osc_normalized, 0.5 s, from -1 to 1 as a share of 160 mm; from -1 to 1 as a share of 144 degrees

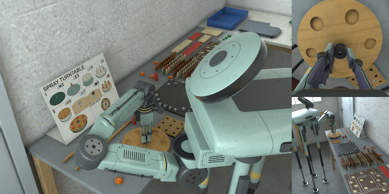R 351 -280 82, -1 0 -100, 17 -99 0, 28. Base. Camera 468 742 992, -10 -82 -56, -99 12 -1

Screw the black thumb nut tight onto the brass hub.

[0.001, -0.001, -0.065, 0.000, 0.000, 0.000, 0.99, 0.000, 0.000, 0.000]
